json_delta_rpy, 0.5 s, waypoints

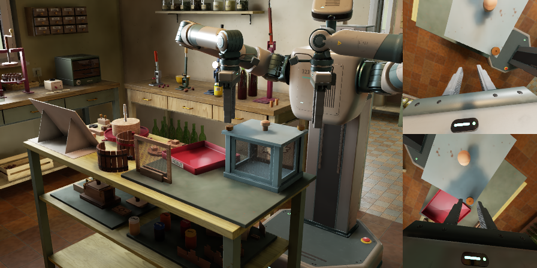R 576 -116 237, 0 0 -100, 92 40 0, 44. L 477 159 246, 1 1 -100, -85 -52 -1, 44. Base. Camera 1662 681 611, -72 -62 -31, -65 76 -1

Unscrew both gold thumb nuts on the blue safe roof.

{"right": {"position": {"x": -0.5, "y": -0.3, "z": 0.2}, "rotation": {"roll": -0.1, "pitch": 0.1, "yaw": -30.7}}, "left": {"position": {"x": -55.0, "y": -78.7, "z": -6.2}, "rotation": {"roll": -0.4, "pitch": 0.6, "yaw": -20.4}}, "base": {"forward": 0.0, "left": 0.1, "turn_left": 0.0}}
